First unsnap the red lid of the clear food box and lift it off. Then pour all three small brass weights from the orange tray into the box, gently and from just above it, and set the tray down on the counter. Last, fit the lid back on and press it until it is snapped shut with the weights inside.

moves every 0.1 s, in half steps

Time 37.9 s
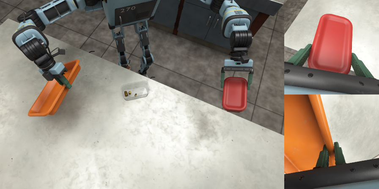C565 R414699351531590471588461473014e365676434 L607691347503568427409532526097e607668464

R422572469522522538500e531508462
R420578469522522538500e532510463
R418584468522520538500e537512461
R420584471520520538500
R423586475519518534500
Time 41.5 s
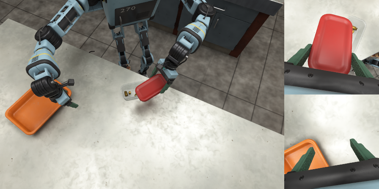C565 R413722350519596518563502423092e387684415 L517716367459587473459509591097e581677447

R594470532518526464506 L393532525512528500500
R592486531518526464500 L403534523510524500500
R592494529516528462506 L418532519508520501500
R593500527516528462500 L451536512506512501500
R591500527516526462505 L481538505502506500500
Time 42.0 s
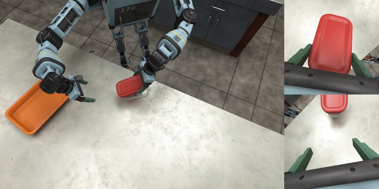C565 R439719358554581522542497409104e384691418 L494725372455589490478500598097e562681442

R591498525516526462500 L504534501
R587500525516526464500e482532523 L514524502
R572500520515522470500 L520510503
R550500514512516478500 L521504506
R527500507506510487500 L521502506
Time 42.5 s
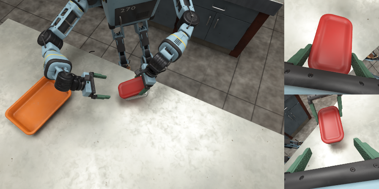C565 R459718364579559518522500402109e381698422 L497730373455589490479500598097e565685443

L517504505499500504500
R500500500 L514508502498500510500e525510506
L510514502497500516500
L510520502497500520500
L510522502496500522500
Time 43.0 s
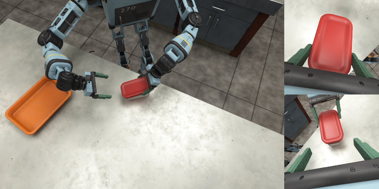C565 R460718364580557517520500402109e381699423 L500733374447584489479500598097e572690446

L510522502494500521500
L510522502495500519500
L508520503497500518500
L508516501497500516500
L506512501
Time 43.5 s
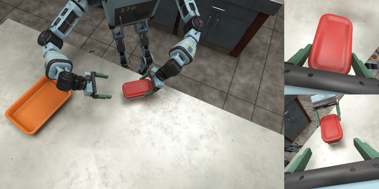C565 R460718364580557517520500402109e381699423 L503739374431571486480500598097e578700450

L504506501499500504500
L502504500
hold
hold
L502508500
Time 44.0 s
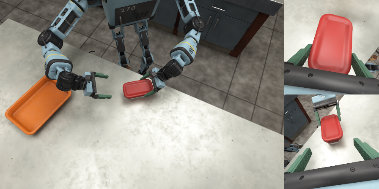C565 R460718364580557517520500402109e381699423 L503739374430570486480500598097e578701451

L502512500
L502516500
L502520500
hold
hold
L502516500
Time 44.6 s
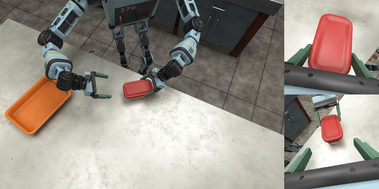C565 R460718364580557517520500402109e381699423 L503740374429569485480500598097e578701451

L502508500
L502498500
L502486500
L500478500
L498478500
